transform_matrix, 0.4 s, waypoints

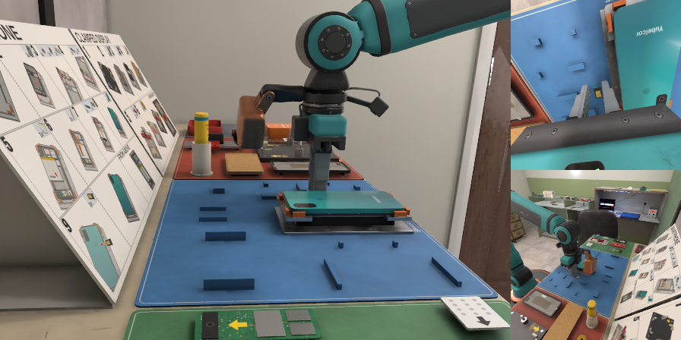R 588 5 28, 0 0 -100, -2 100 0, 23. Camera 751 679 240, -9 -96 -26, -100 8 3
matrix: -1.000 -0.015 -0.001 0.588 -0.015 1.000 -0.002 0.005 0.001 -0.002 -1.000 0.028; gripper: 0.023

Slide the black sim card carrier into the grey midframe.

matrix: -1.000 -0.015 -0.002 0.588 -0.015 1.000 -0.003 0.005 0.002 -0.003 -1.000 0.012
